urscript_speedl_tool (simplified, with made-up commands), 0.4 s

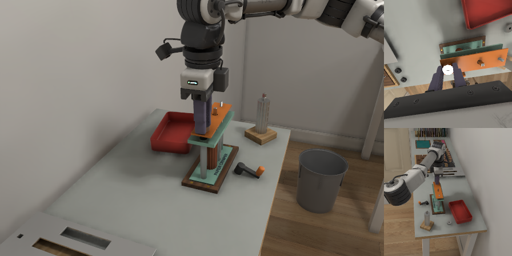R 15 306 559, 0 100 0, 32 0 95, 23. Base. Camera 451, -1 49 87, 100 2 0

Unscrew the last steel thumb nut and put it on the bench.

speedl(in_tool([-0.001, -0.001, 0.000, 0.00, 0.00, -2.11]), a=5)
rq_move(255)
set_base([0.000, 0.000, 0.000])
